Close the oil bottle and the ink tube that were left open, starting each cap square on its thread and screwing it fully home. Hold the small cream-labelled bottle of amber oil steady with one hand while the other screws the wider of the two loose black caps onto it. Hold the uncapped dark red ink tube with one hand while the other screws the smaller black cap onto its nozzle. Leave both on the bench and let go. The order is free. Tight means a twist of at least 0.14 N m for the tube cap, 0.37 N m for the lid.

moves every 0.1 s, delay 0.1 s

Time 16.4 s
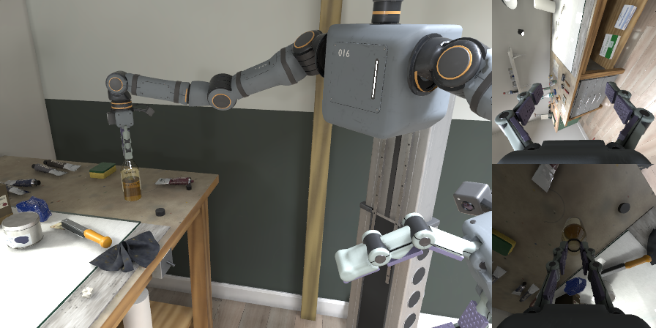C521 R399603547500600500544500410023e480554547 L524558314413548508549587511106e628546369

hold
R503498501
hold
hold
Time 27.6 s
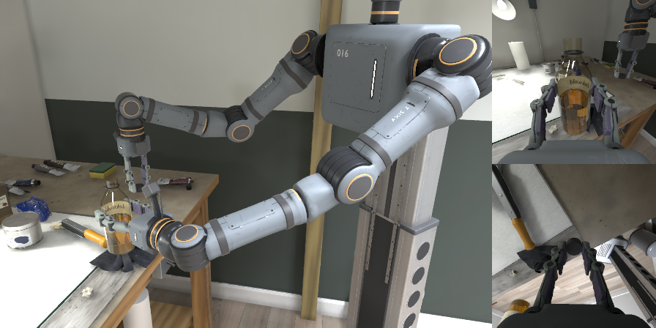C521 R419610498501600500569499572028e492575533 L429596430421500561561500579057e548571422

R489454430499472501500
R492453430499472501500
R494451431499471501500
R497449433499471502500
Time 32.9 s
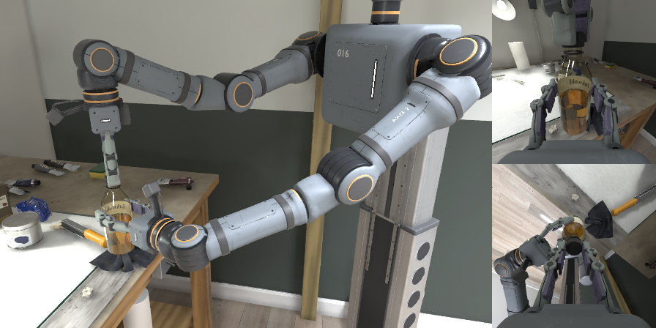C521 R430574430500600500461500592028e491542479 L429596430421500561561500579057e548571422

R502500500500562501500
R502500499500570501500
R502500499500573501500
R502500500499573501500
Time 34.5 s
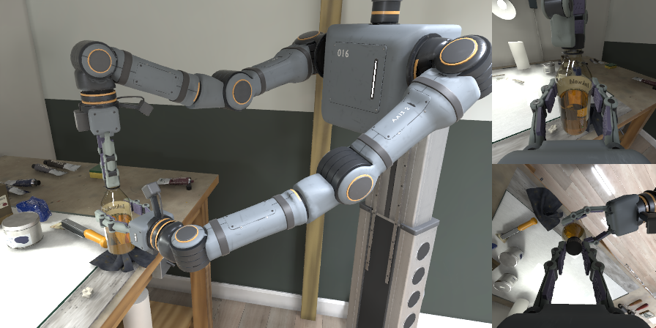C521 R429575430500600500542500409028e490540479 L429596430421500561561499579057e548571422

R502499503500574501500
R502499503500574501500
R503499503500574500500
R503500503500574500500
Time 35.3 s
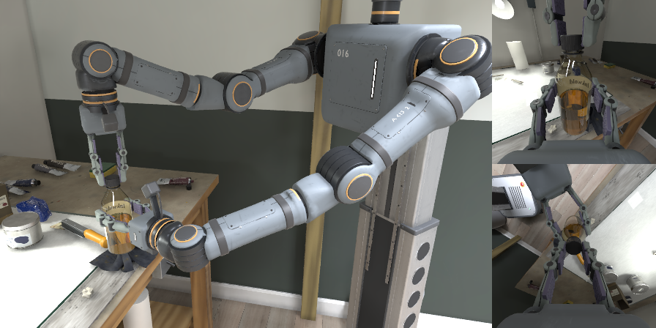C521 R429575431500600500407500463028e490541480 L429596430422501562562499578057e548571421

R503499500500553501500
R503499500499531501500
hold
R502499500
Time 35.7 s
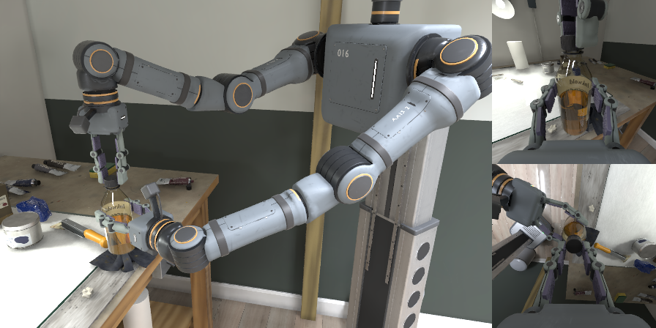C521 R429575431500600500401500516028e490542480 L429596430422500562562499578057e548570421

hold
hold
L502498502499498501515
hold
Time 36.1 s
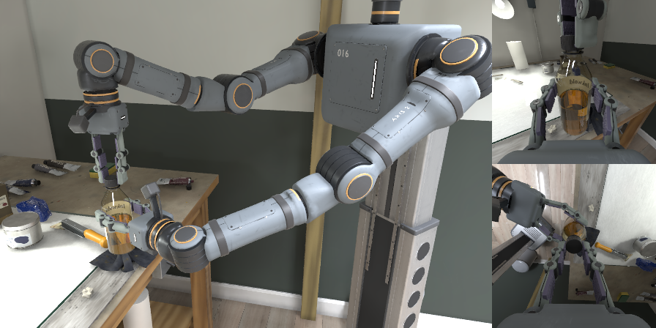C521 R429575431500600500401500517028e491542480 L429596430422500562562499578057e548570421

hold
hold
hold
R502498501500500500500
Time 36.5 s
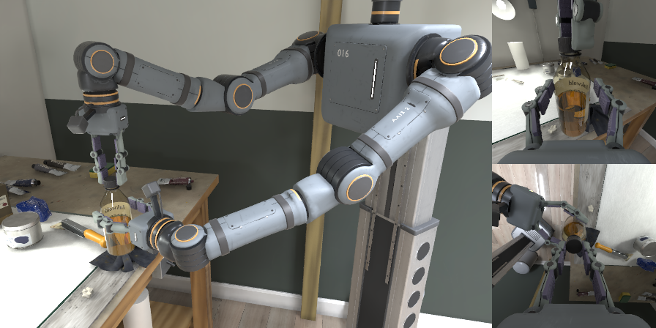C521 R429575431500600500402500519028e491543480 L429595430421500561561500579072e548571422

R496498506 L503499500500500500518
R484498515
R473498525 L503498500500500500500
R466498532
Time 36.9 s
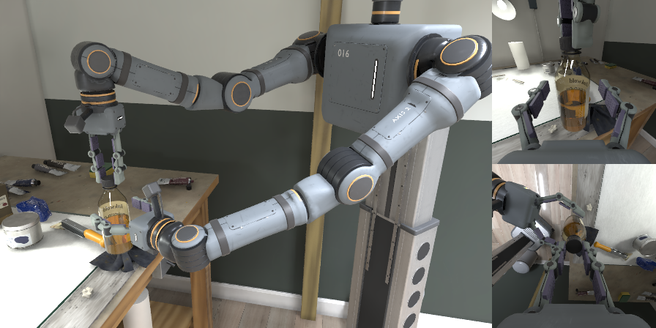C521 R426575433500600500402500519028e490541481 L429596430421500561561500579090e548571422

R465498541500501500500
R465498553
R467499564500502501500
R469500574500502501500
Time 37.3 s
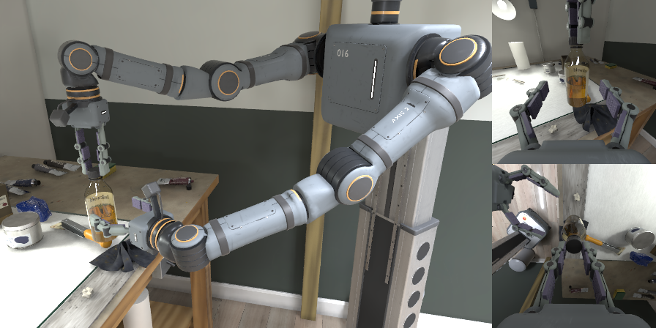C521 R414575446501600500402501520028e483535487 L429596430421500561561500579090e548571422

R472501579501502501500
R474501582501502500500
R477501582501503500500 L503498501
R480501583
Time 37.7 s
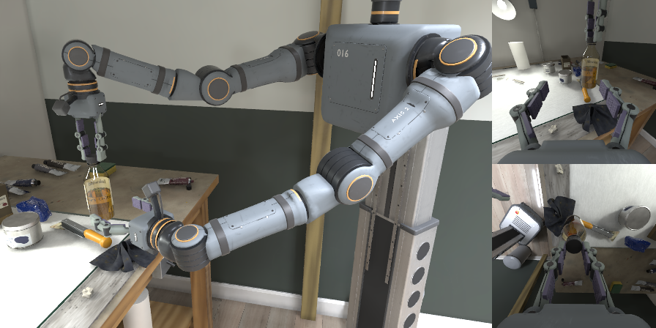C521 R404576471500600500402500522028e478540500 L429596430421500561561500579090e548571422

R483502583
R486502584501502501500
R491505584500503500500
R495508584
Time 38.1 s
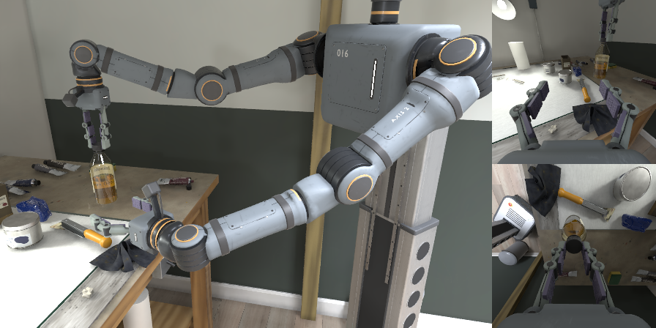C521 R397578498500600500403500524028e474543515 L429596430421500561561500579090e548571422

R500514583500503500500
R504520580
R507525573501502500500
R509527564
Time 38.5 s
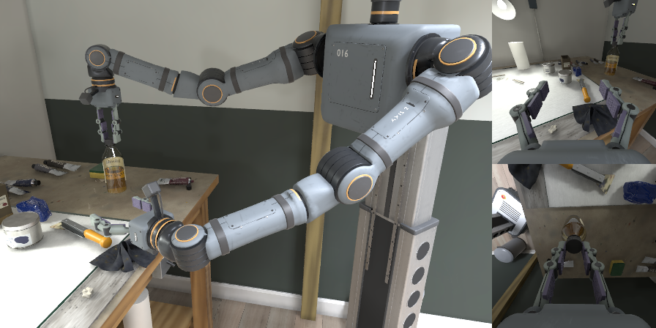C521 R396583525500600499404500527028e475547532 L429596430421500561561500579090e548571422

R509526552501502500500
R509523542
R508519533
R507517525
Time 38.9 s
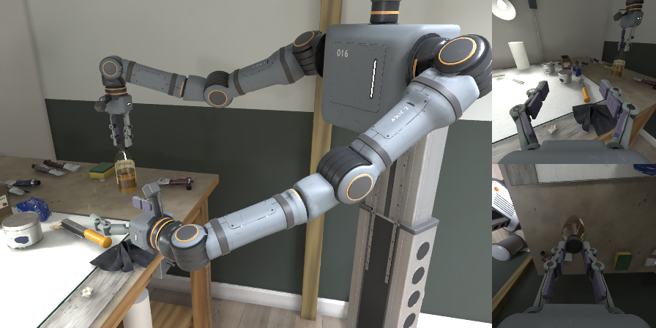C521 R398592542501600500404501529028e478551544 L429596430421500561561500579090e548571422

R506516517
R505516509
R504515504
R503514501
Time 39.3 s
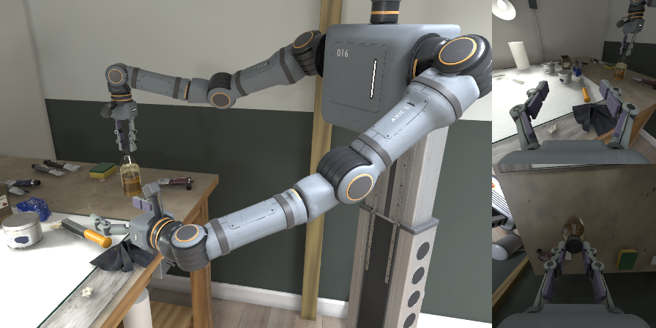C521 R399598548500600500404500529028e480553548 L429596430421500561561500579090e548571422

R503511500
hold
R503501499500500501518
hold
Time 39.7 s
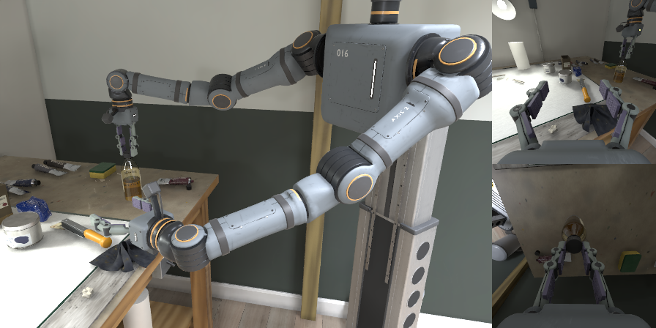C521 R399602548501600500404500529028e481554548 L429596430421500561561500579090e548571422

hold
R502499500
hold
hold
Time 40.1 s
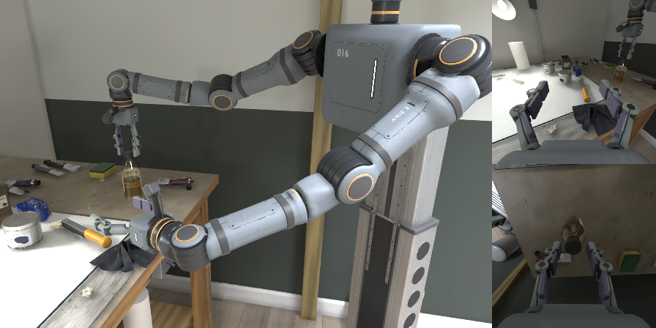C521 R399602548500600500404500529046e481554549 L429596430421500561561500579090e548571422

hold
hold
hold
hold
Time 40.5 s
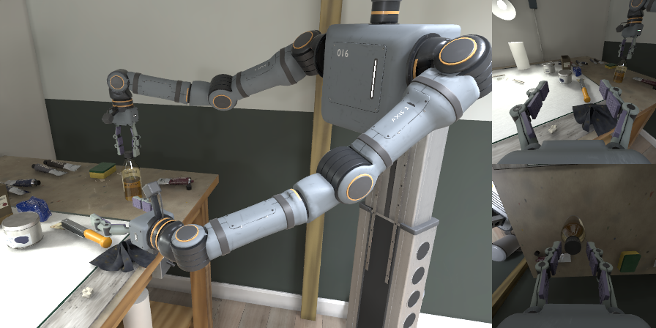C521 R399602548500600500404500529046e481554549 L429596430421500561561500579090e548571422

R503498498 L503497499
hold
L504497499
hold
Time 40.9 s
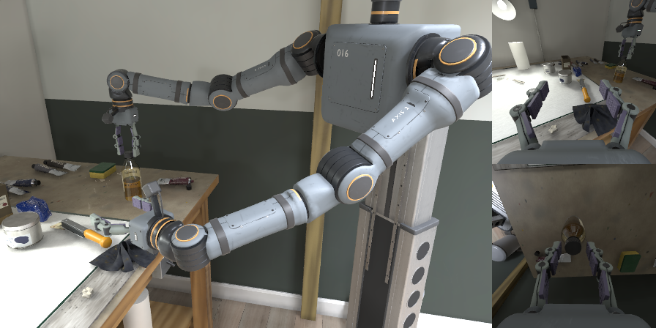C521 R399602548500600500404500529046e481554549 L429595430421500561561500579090e548571422

hold
hold
hold
R502484500500500500514
R503473501500499500500
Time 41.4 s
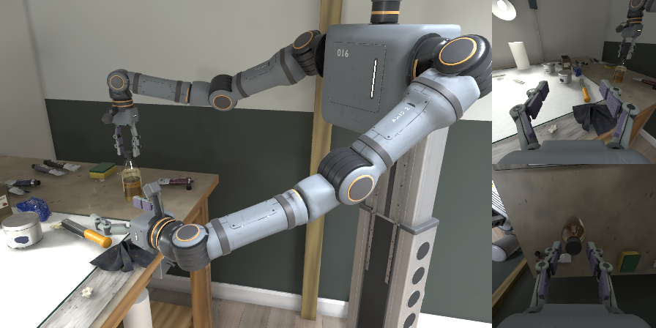C521 R399602548500600500404500529046e481554549 L429595430421500561561500579090e549572422

R508473510500491500500
R515486521500481499500
R524508533500468498500
R530524539500457497500
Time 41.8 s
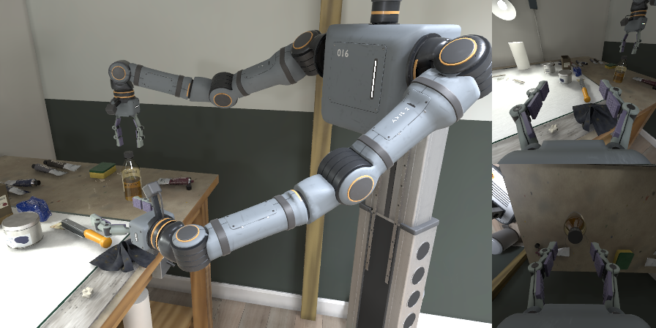C521 R401596551500600500401500517060e482553552 L429595430421500561561500579090e549572422

R534536538500450497500
R535540531500447496500 L502498501
R535542521499447496500
R535541514499447496500
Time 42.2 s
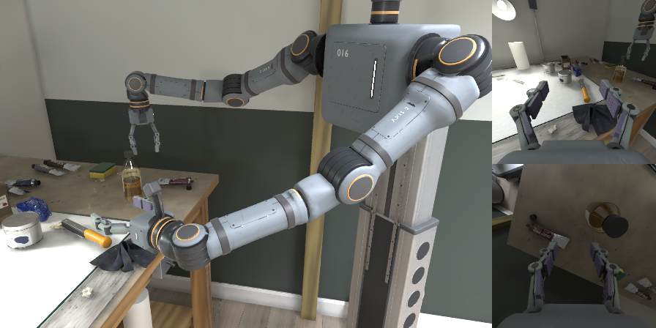C521 R411607563503600501407504463060e490556565 L429595430421500561561500579090e549572422

R537537518498448496500
R538532526498451497500
R535521530497459498500
R530511528496468500500
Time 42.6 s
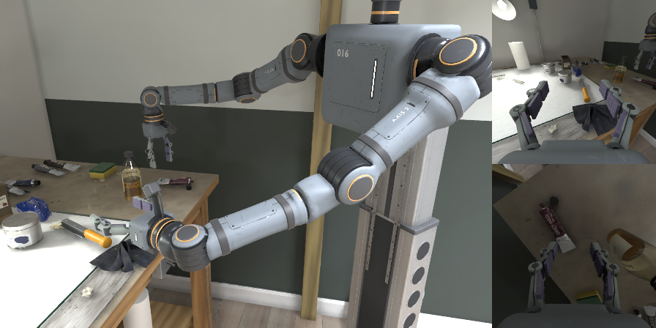C521 R422620569506600503442506419060e499555576 L429595430421500561561500579090e549572422

R527502525495474500500
R524502519496478500500
R520512510496483499500
R516522500497487499500
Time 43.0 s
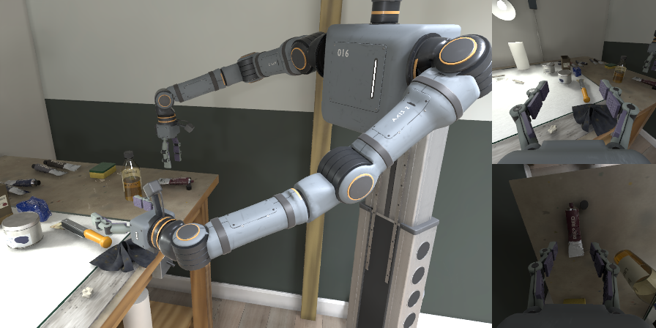C521 R430622577506600500469502405060e503540587 L430595430421500561561500579090e548571422

R511520497
hold
R504503499
hold
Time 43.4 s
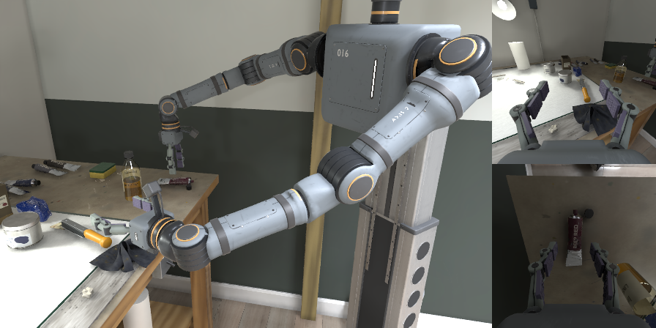C521 R432629577507600498477500403060e505542587 L429595430421500561561500579090e549571422

R503498499500500500500
hold
hold
R503501501500500500497
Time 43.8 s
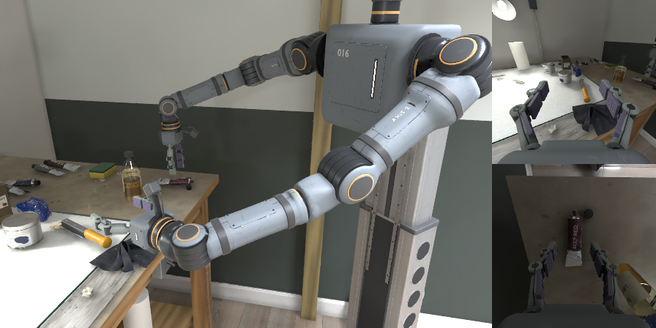C521 R433629576507600498477500403060e505543587 L429595430421500561561500579090e548571422

R502516500
R502532499
R502536497500501500500
R502529497
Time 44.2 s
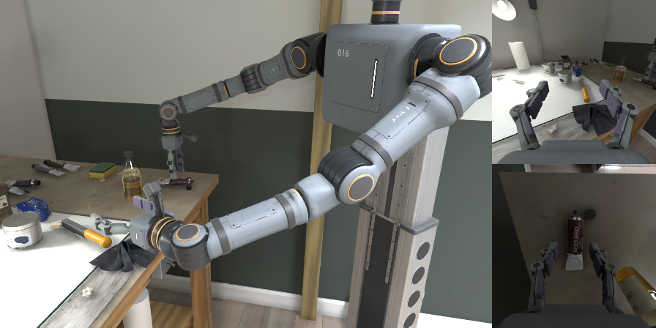C521 R433635577507600498477500403057e506549585 L429595430421500561561500579090e549572422

R502516498
R502507499
hold
hold
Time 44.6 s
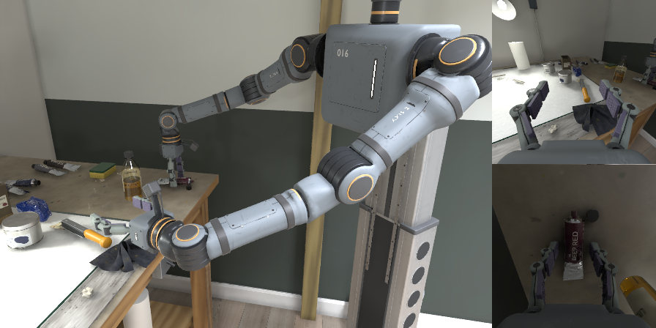C521 R432641576507600498477500403057e506557580 L429595430421500561561500579090e549572422

hold
R502498500500500500478
hold
hold
hold
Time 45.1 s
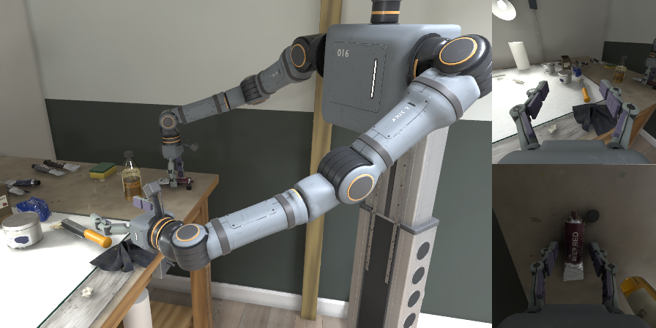C521 R432641576507600498477500403057e506558580 L429595430421500561561500579090e549571422

hold
hold
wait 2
R502496500 L503496500
R502489500e499493498 L503489500e498489499
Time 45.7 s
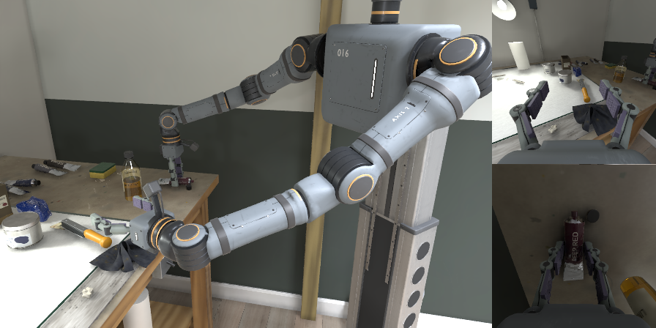C521 R432641576507600498477500403036e506558580 L429595430421500561561500579090e549571422

R502480499e499484498 L503480500e498479499
R502472499e499476498 L503472500e498471499
R503470499e499474498 L503470500e498469499
R503473500e499477497 L503474500e497471498
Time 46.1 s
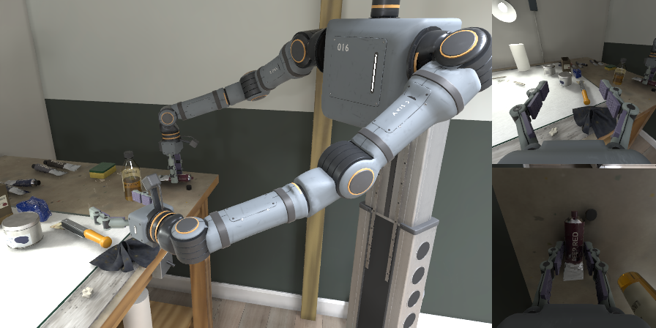C521 R432636576507600498477500403036e506553580 L429590430421500561561500579090e549567422

R502481500e499485497 L502482500e497478498
Le497487498
hold
hold
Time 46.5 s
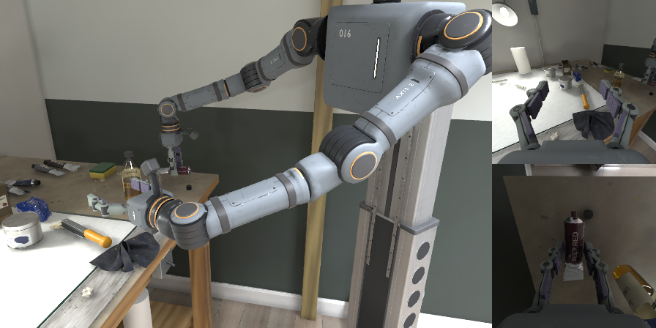C521 R433630576507600498477500403036e506547580 L430584430421500561561500579090e549560422

hold
hold
hold
R505493479500496499500 L508504483496498501462
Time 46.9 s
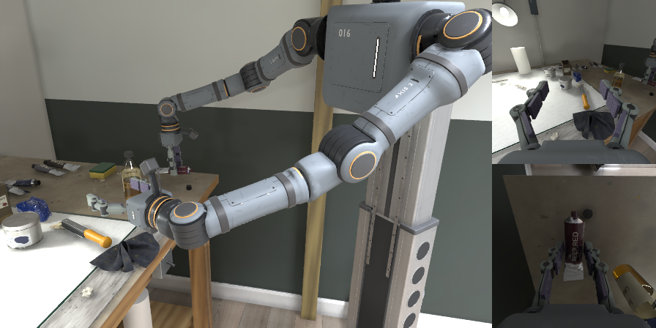C521 R432630576507600498477500403036e506547580 L429584430421500561561500579090e549560422

R506490458500492498500 L511510469491496502500
R507486437499488498500 L513511467483497508500
R507483427499486498500 L512508477477499515500
R506480422498485498500 L510502492473502520500
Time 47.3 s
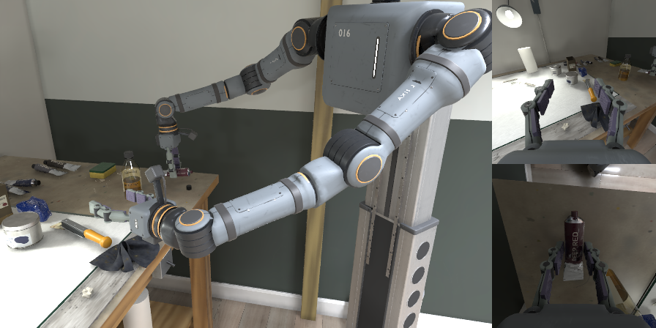C521 R433627563509600499485500401036e506548579 L432587422419504558558512580066e550562419

R503479422498484498500 L508499504471503523500
R498478423497484499500 L507496510470504524500
R494476424497484500500 L507496512470504524500
R490474424497484501500 L507495511470504525500
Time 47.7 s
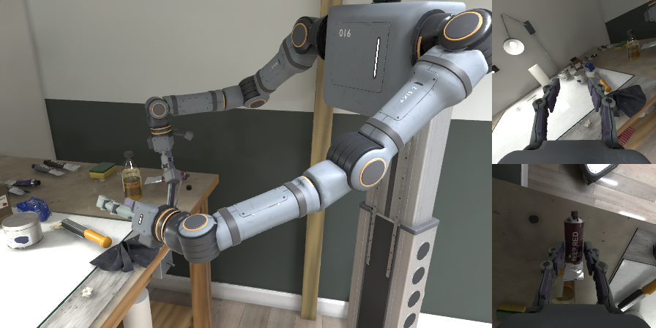C521 R434621538511599498503498400036e504558569 L434587423420502560553550568052e552563419

R487472423498485502500 L507495510471504525500
R485471424498485502500 L507495510471504525500
R484470425498485503500 L507495511471504525500
R484468426497484503500 L507496512471504525500
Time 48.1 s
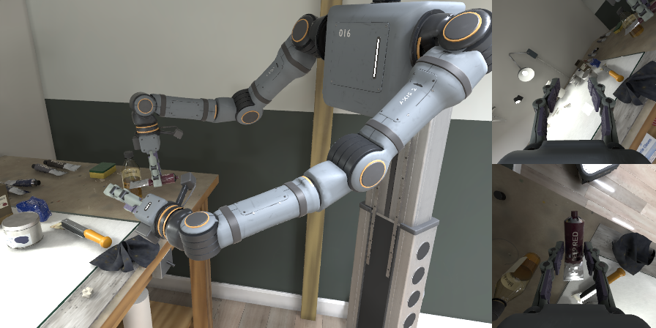C521 R429613514510599498520496402036e499566550 L435586426422501563537582544052e553564421

R484468427497484503500 L507496512471504525500
R485467427498484503500 L507495512471504526500
R486467427498485504500 L507496511473504524500
R487466426499485504500 L506497508481503518500
